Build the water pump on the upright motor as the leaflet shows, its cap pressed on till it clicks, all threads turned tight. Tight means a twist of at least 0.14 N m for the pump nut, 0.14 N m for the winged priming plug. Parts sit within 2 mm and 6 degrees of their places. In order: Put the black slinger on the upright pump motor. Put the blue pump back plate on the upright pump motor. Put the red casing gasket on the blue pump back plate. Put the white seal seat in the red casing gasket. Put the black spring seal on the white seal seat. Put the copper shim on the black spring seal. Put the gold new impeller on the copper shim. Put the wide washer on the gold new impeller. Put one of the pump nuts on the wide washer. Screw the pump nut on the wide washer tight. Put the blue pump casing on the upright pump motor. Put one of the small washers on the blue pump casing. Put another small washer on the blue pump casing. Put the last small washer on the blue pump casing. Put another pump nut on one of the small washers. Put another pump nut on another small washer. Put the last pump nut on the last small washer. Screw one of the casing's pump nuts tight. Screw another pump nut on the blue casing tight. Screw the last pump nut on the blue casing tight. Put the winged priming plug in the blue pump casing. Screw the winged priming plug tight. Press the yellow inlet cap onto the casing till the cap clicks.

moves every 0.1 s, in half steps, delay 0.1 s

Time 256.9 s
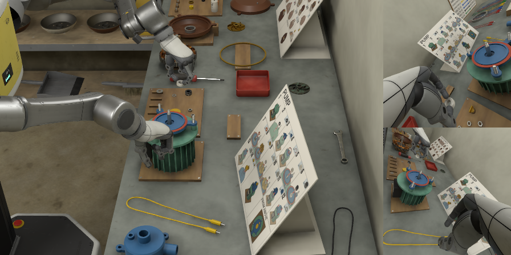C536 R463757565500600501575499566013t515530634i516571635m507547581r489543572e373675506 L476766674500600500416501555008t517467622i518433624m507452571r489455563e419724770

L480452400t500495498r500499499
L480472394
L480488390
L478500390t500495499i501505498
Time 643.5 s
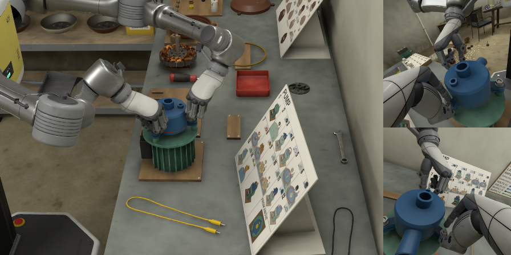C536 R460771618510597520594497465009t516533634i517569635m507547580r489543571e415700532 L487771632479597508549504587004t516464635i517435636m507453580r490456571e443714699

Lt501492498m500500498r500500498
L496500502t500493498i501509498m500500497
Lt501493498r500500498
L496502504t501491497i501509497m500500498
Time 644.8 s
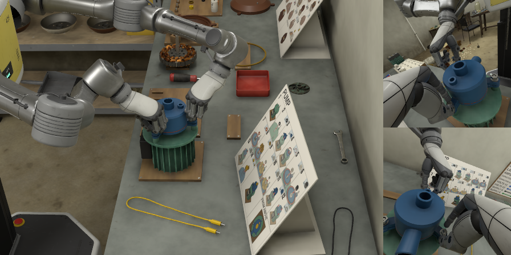C536 R459771618511597520594497465009t516533634i517569635m507547580r489543571e415700532 L488771632480598510562504579000t517462634i517438635m507453574r490455566e439710679

Lt501495499i501505499
Lt500499500i500499500m500500501r500500501
Lt500501500i500499500
Li500499500
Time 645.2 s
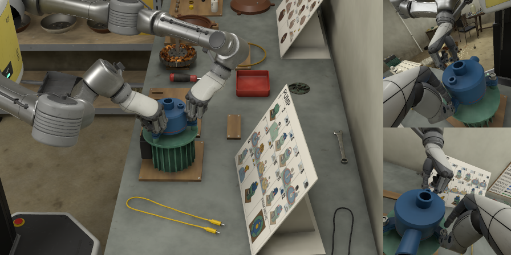C536 R460771618510597520594497465009t516533634i517569635m507547580r489543571e415700532 L488771632481598511563504578002t516462634i517437636m507453574r490455566e438710679

Lt500501500i500499500
Lt499503500i499496500
Lt499505500i499495500
Li499494500
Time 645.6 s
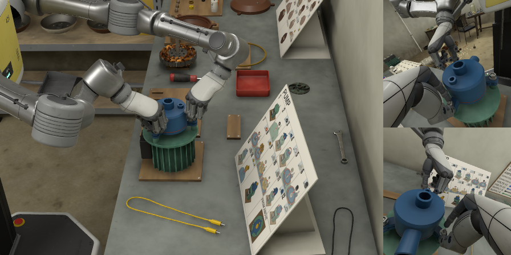C536 R460771618510597520594497465009t516533634i517569635m507547580r489543571e415700532 L488771632481598511563504578004t516464634i517435635m507452575r490455566e438710679

Lt499504500
hold
L490492506t500499500i500501500
L490490506i500501500m500500502r500501502
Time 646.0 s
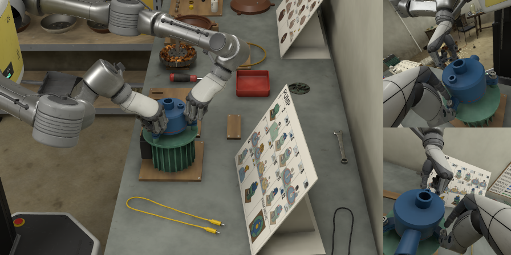C536 R460771618510597520594497465009t516533634i517569635m507547580r489543571e415700532 L488772632481597511563504578011t515469634i516430635m507452575r490455567e438710679

Lr500501503
Lm500500502r500501504
Lm500500502
Lm500500502
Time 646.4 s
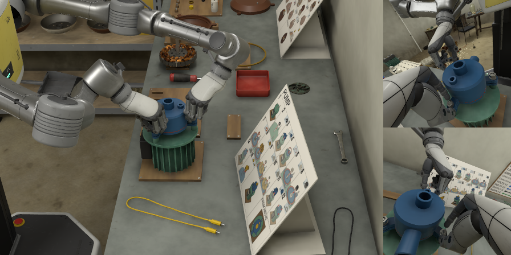C536 R460771618510597520594497465009t516533634i517569635m507547580r489543571e415700532 L488771632481597511563504578009t516467634i516431635m507453577r490457570e438710679

L492496504500498500500m500500502e506506518
L492496504500486498500m500500502e521514578
L492498508500472498500e526518614
L490496510498470500500t500498500i500502500
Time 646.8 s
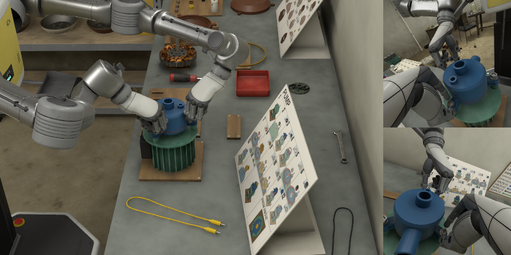C536 R460770618511597520594497465009t516533634i517569635m507547580r489543571e415700532 L488771632481598511555502583009t516467634i516431635m507453580r490457571e442712693

L490502506496480502500t501496500i501505500
L494498502
Lt501496500i501505500
Lt500499500i500502500
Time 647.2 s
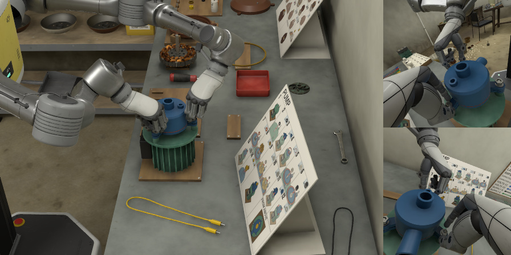C536 R460771618510597520594497465009t516533634i517569635m507547580r489543571e415700532 L487771633479598508548503588004t516464634i517435636m507453580r490457571e443713700

Lt500494498i500507498m500500499r500500499
Lt501492498i501508498m500500498r500500498
L496500502t501492498
Lt500492498i501508497m500500498r500500498
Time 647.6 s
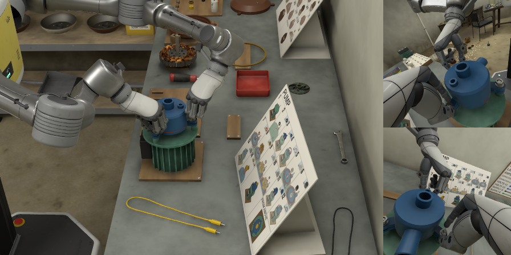C536 R460771618510597520594497465009t516533634i517569635m507547580r489543571e415700532 L487771633479598507548504588001t516463634i517437636m507453578r490457569e443713700

L496502502t500491498i501509497m500500498
Lt501489497i502510496r500499498
Lt501488497i502511497m500500498
L496502502500502498500t501487496i502512496
L496502502500508498500t501486496i502513496r500500499
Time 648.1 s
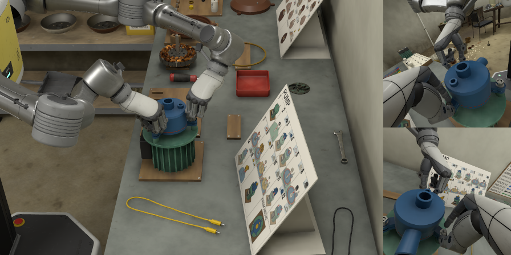C536 R460771618510597520594497465009t516533634i517569635m507547580r489543571e415700532 L487771632479598507548504588001t516463634i518438635m507453576r490456567e443713700

L496504502500514500500t501484495i502514495m500500499
L496504502500516500500t501483494i502515494
L496504502502516500500t502482494i503517493m500500499r500500499
L496504502502518500500t502481493i503518493m500500499
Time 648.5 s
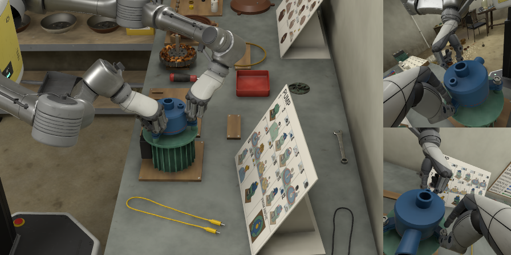C536 R460771618511597520594497465009t516533634i517569635m507547580r489543571e415700532 L487771632480598509557504582001t516462634i517438635m507452575r490456566e442712692

L494504502500516500500t502481493i504519492m500500498
Lt502480493i504521492r500500499
L492504504502504498500t501486496i502514495m500500499
Lt500497499i499504499m500500501r500500501
